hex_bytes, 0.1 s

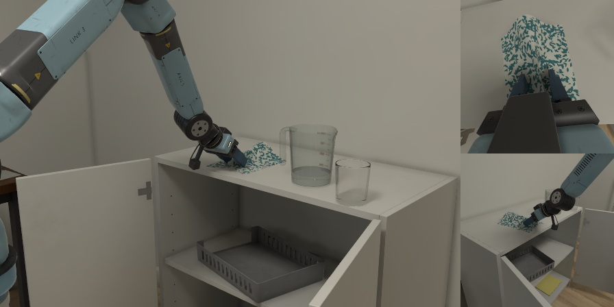R 12 385 1475, 50 63 59, 77 0 -64, 46. Camera 1205, 0 24 97, 100 1 0

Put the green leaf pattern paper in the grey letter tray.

80080180080E8007EE9E6
